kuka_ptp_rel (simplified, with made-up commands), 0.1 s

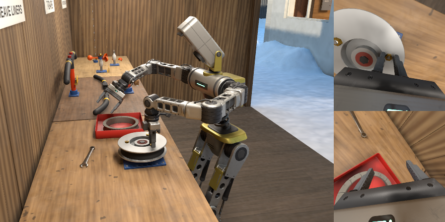R joints 95 73 -97 111 -120 51 -5, 541 -330 170, 71 5 -71, 58 -61 54, 90. L joints 89 34 -90 97 -90 89 53, 455 123 107, 0 -1 -100, 17 98 -1, 25. Torso joints 421. Base. Camera 1026 1362 753, -44 -84 -33, -89 46 0

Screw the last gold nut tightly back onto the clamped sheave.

L: PTP_REL {A1 -0.15, A2 0.16, A3 0.21, A4 0.23, A5 -0.23, A6 0.06, A7 12.18}
